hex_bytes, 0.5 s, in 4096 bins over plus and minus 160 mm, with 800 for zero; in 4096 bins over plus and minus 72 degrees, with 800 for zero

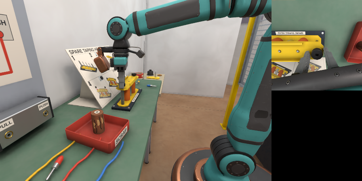R -61 185 587, 0 100 0, -2 0 -100, 38. Camera 303, 0 35 94, 100 0 0

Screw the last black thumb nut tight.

80280680280480118DA79
